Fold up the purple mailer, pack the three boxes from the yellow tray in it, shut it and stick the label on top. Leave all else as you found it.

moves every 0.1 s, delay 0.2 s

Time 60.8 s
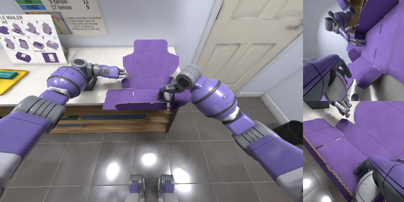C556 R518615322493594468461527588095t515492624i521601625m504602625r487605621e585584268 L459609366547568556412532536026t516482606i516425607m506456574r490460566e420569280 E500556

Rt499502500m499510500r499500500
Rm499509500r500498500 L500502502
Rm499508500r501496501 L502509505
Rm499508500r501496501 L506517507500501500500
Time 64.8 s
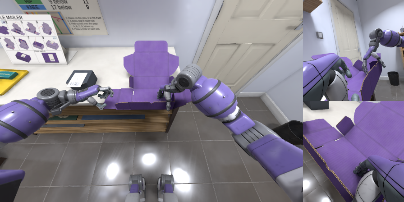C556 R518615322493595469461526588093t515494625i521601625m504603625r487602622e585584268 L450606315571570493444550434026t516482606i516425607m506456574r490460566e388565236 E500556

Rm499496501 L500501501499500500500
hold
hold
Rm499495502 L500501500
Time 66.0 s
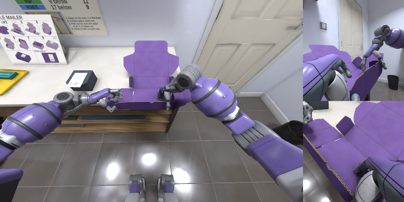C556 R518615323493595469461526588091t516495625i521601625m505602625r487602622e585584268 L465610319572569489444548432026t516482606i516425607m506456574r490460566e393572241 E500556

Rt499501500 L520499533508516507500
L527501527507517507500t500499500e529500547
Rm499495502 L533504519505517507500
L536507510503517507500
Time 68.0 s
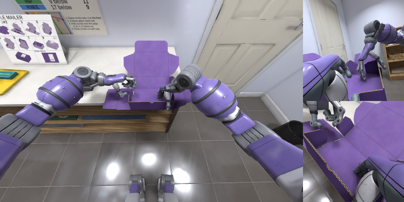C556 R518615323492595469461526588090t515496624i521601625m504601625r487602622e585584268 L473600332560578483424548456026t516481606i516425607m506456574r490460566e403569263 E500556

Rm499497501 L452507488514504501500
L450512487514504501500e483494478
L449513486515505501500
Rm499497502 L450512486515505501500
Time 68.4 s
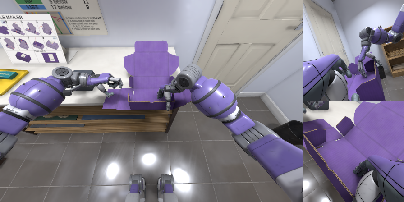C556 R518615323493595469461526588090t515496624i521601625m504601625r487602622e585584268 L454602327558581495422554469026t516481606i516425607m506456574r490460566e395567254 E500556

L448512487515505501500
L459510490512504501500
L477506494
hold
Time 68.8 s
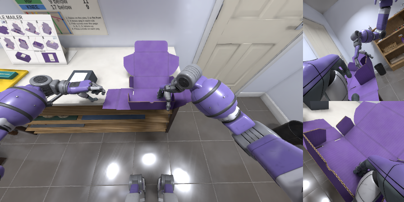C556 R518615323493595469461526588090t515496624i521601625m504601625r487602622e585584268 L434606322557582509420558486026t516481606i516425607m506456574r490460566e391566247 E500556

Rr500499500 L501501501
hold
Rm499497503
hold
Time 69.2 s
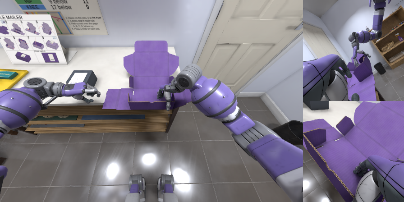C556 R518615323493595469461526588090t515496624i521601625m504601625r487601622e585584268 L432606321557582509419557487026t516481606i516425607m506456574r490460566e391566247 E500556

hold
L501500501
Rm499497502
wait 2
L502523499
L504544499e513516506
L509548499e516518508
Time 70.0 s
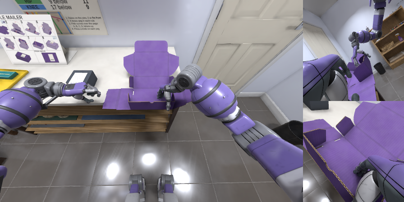C556 R518615323493595469461526589090t515496624i521601625m504601626r487601622e585584268 L433612321557582509419557487026t516481606i516425607m506456574r490460566e392567248 E500556

L514537501
L521522500
Rm499498501 L526508500
L523491501
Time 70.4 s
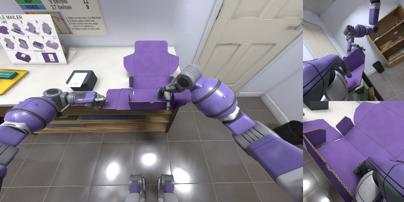C556 R518615323493595469461526589090t515496624i521601625m504601626r487601622e585584268 L440625321557582509419558487026t516481606i516425607m506456574r490460566e398574250 E500556

L517479501
L513465500500503500500
L513456499500506500500e488483501
L517453499500507500500e490482506
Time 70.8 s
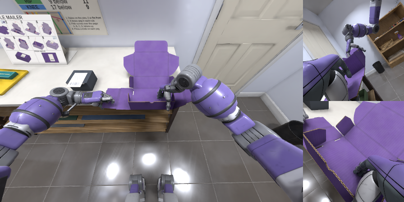C556 R518615323493595469461526588091t515496624i521601625m504602625r487601622e585584268 L447617321557582508419557488026t516481607i516425607m506456574r490460566e396572248 E500556

L523454499500508500500e494486508
L529459499500507499500e498491510
L535464499500505499500
Rm499496503 L540471500
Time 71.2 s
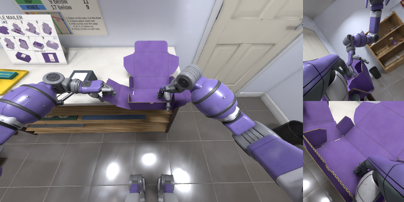C556 R518615322493595469461526589092t516494624i521601625m504602625r487601622e585584268 L456598320557582502418557497026t516482607i516425607m506456574r490460566e393566251 E500556

L545477500
L548484501
L549491501500500500500
L545498501t499500499e515507516
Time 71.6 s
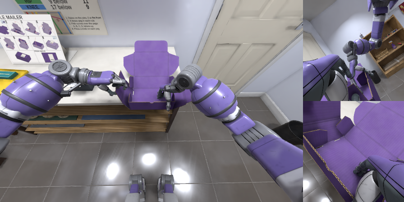C556 R518615323493595469461526589091t516495624i521601625m504601625r487601622e585584268 L474588320557582501418557498026t516482607i516425607m506456574r490460566e396567256 E500556

L540502501e515506514
L528504501
Lt501500500
Rm498497502 L485500500
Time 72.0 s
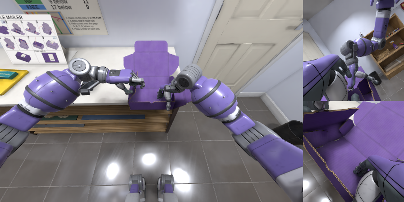C556 R518615323493595469461526588091t516495624i521601625m504601625r487601622e585584268 L490588320557582501418557499026t516482606i516425607m506456574r490460566e402570262 E500556

L461497500
L447501501t501500500
L446507501e482490483
L447514501e485491484
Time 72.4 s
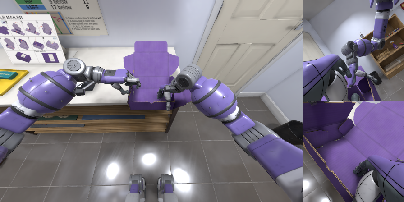C556 R518615323493595469461526588091t515495624i521601625m504601625r487601622e585584268 L477588320557582502418557498026t517481606i516425607m506456574r490460566e397568257 E500556

L448518501e489494487
L452508501t499500500e491492490
L459493502499500502500e490487494
Rm499497501 L467476506499498509500e488478500
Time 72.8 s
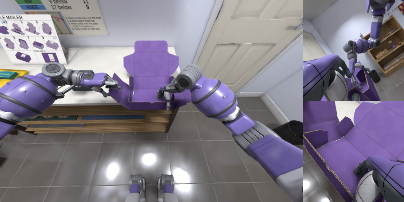C556 R518615323493595469461526588091t515495624i521601625m504601625r487601622e585584268 L456593319558582501418558498026t517481606i516425607m506456574r490460566e392564251 E500556

L476468510499497516500e489472506
L482464514499496523500
Rm499497502 L486469515499496525500
L491481511499497517500
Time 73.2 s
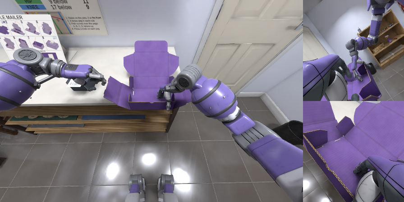C556 R518615323493595469461526588091t515495624i521601625m504602625r487601622e585584268 L444581323540592502408540494026t516481606i516425607m506456574r490460566e388554253 E500556

hold
hold
hold
hold
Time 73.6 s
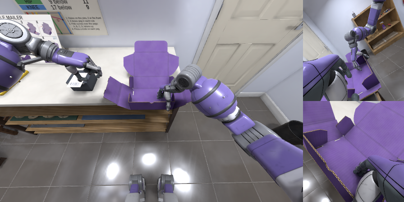C556 R518615323493595469461526588091t515495624i521601625m504602625r487601622e585584268 L441577325526597502404526492026t516481606i516425607m506456574r490460566e388550257 E500556

Lt501502504i500497506m500500504r500500501
Rm499497503 Lt502508513i500487515m499499521r500502513
Lt501519517i502477516m498478542r498489539
Lt497527512i504475509m498445544r497453554
Lt498522504i505485502m499446528r496436541
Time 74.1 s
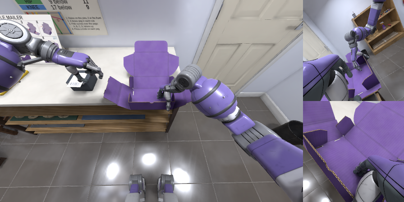C556 R518615323493595469461526588091t515495624i521601625m504601625r487601622e585584268 L441577325526597502404526492043t518490619i516410622m505454597r490462582e388550257 E500556

L500500501t499511500i503494499m500461509r499451517
Lt500504500m500482501r501474500
Lt499502500r501489498
hold
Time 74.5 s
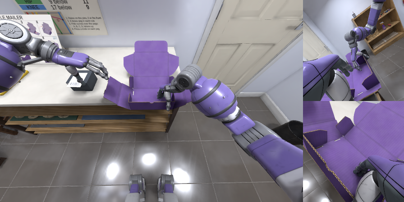C556 R518615323493595469461526589091t515495624i521601625m504601626r487601622e585584268 L441577325526597502404526492096t516512623i521395624m504396626r487398623e388550257 E500556

L503501503t500496501i500507501m500502499r500500499
L517502514498502503500i500510501m500505499r500504499
Rm499497501 L532504526496504505500t500493501i500509501
L541505533494505506500t500493501i500508501m500505500r500505500
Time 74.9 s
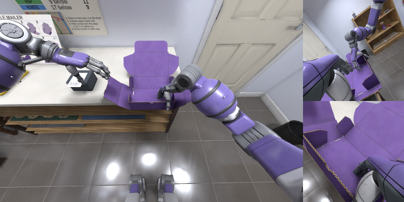C556 R518615323493595469461526589091t515495624i521601625m504602626r487601622e585584268 L444577327525597501403525492095t515509624i521401625m504397625r488397622e390551260 E500556

L542506534494505506500i500507500m500506500r500506500
L540510533494505506500t500495500i500506500m500506500r500506500
L537515532495505506500i500505500m500505500r500505500
Rm499497502 L534522532495505506500t500497499i500506500m500505500r500506500
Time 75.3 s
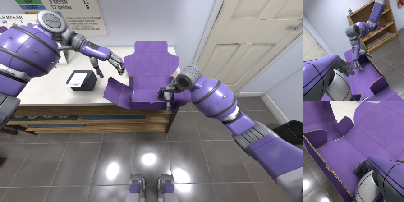C556 R518615323493595469461526588091t515495624i521601625m504602625r487601622e585584268 L460580340517598490401516498080t515502625i521411625m504404625r488403621e407552280 E500556

L530527530496505505500t500496500i500506500m500505500r500506500
L523529523497503504500t499495500i500505500m500505500r500505500
L515527513499502503500t499494500i500505500m500505500r500505500
L507524505t500495500i500505500m500505500r500505500
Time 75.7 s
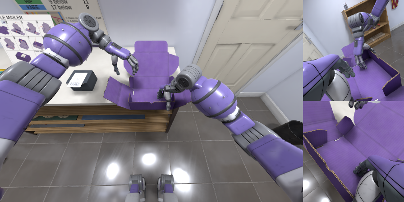C556 R518615323493595469461526588091t515495624i521601625m504601625r487601622e585584268 L472590352509598482401509504069t515497624i521417625m504410625r488410621e429549294 E500556

L503522500t500495500i500505500m500505500r500505500
L500518498500500500500t500495500i500505500m500505500r500505500
Rm499497503 L500514498t500495500i500505500m500505500r500505500
L500512499t500495500i500505500m500505500r500505500
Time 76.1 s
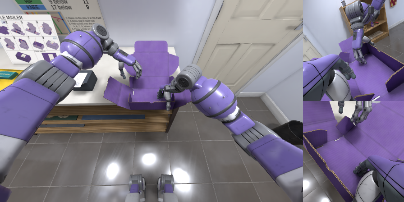C556 R518615323493595469461526588091t516495624i521601625m504602625r487601622e585584268 L474599352507598482400508505055t515490624i521424625m504417625r488417621e433552295 E500556

L500511499t500495500i500504500m500505500r500505500
L500510499t500496500i500504500m500505500r500505500
L500511499t500496500i501504500m500505500r500505500
Rt499502501 L500511499t500496500i501504500m500505500r500505500
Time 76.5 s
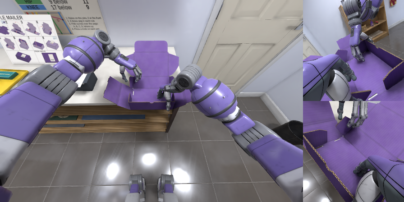C556 R518615323493595469461526589091t516495624i521601625m504601626r487601622e585584268 L474603351507598482400508505045t515485624i520429625m504422625r488422621e433554294 E500556

L500510499t500496500i500504500m500505500r500505500
L500508500t500496500i500504500m500505500r500505500e497500499
Rt499502500m499498501 L500506500t500495500i500504500m500505500r500505500e498500500
L499505500t500495500i500504500m500504500r500505500
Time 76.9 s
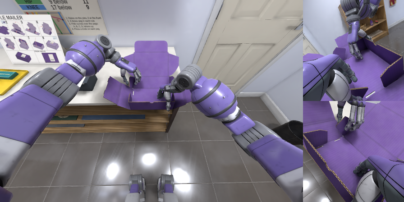C556 R518615323493595469461526589092t515494625i521601625m504602626r487601622e585584268 L474607351507598482400508505035t515481624i521434625m504428625r488429621e433555293 E500556

L499505500t500495500i500504500m500505500r500505500
L499506500t500495500i500504500m500504500r500505500
L499506500t500495500i500504500m500505500r500505500
L499506500t500495500i500505500m500505500r500505500
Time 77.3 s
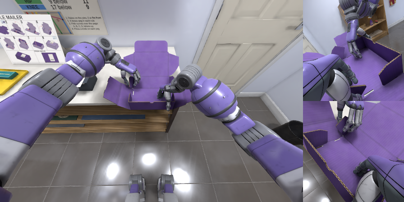C556 R518615323493595469461526588091t515495624i521601625m504601625r487601622e585584268 L473609350507598482400508505024t515475624i521439625m504434625r488435621e433556293 E500556

L499505500t500495500i500505500m500505500r500505500
Rm498498502 L499504500t500495500i500505500m500505500r500505500
L500504500t500495500i500505500m500505500r500505500
L500503500t500495500i500505500m500505500r500505500
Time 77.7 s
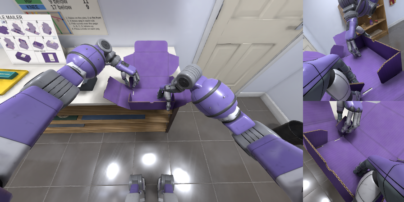C556 R518615323493595469461526588091t515496624i521601625m504601625r487601622e585584268 L473611350507598482400508505012t515469624i521444625m504440625r488441621e433557293 E500556

Lt500495500i500504500m500505500r500505500
Lt500495500m500505500r500505500
Rt500501500 Lt500499500m500505500
Lt500494498i499505498m500500499r500505500
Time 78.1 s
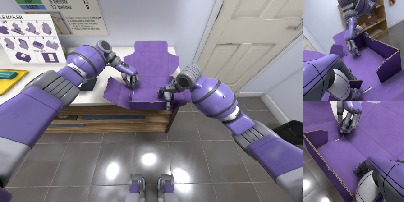C556 R518615323493595469461526588091t515496624i521601625m504601625r487601622e585584268 L473611350507598482400508505002t515464625i521448626m504447625r488448622e433557293 E500556

Lt501488495i499508496m500501498
Lt502482493i499511496m500502498
Li499510496m500502499r500503498
Lm500502499r501504498
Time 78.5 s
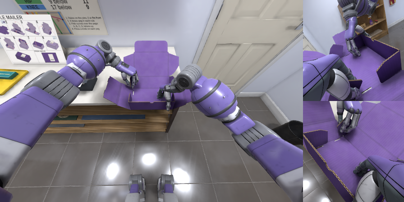C556 R518615323493595469461526588090t515496624i521601625m504601625r487601622e585584268 L473611350507598482400508505000t515463624i521449625m504448624r487450622e433557293 E500556

Li499511495
hold
Rt501501500
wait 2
Rm499498503 L500502497508499501500
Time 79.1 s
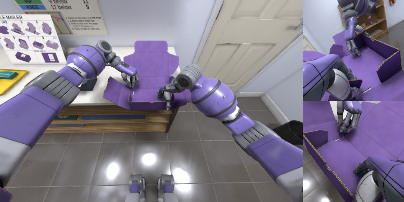C556 R518615323493595469461526588090t516496624i521601625m504601625r487601622e585584268 L473611350507598482400508505000t515463624i522450625m504449624r488450622e433557293 E500556

R502510496 L500503493515499501500
L500504490519499501500
Rt499500501m499498502 L501505490519498501500
L501506491519497502500
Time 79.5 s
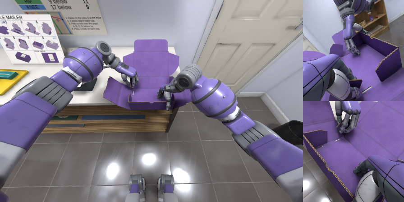C556 R518615323493595469461526588090t516496624i521601625m504601626r487601622e585584268 L473612349506600496400506505000t516463624i522450625m504449624r488450622e421562285 E500556

L501506491518496502500
L501507492518495502500e475505475
Rt499503500m499498501 L501507492518494502500
L501508493518494502500
